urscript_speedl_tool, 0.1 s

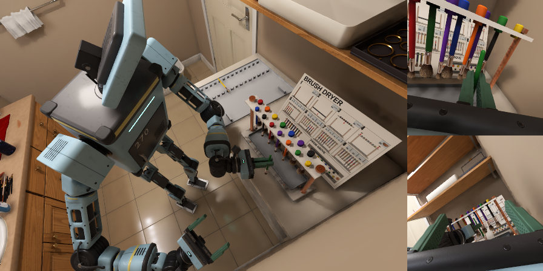R -104 684 74, 77 -45 45, 61 31 -73, 99. L 119 740 326, 99 9 5, 6 -11 -99, 7. Base. Camera 906, -17 82 54, 98 20 0

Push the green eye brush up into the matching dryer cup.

speedl(in_tool([0.000, 0.000, 0.000, 0.00, 0.00, 0.00]), a=5) # right
rq_move(24) # right
speedl(in_tool([0.042, 0.074, 0.038, 0.23, 0.37, 0.41]), a=5) # left
rq_move(255) # left
set_base([0.000, 0.000, 0.00])
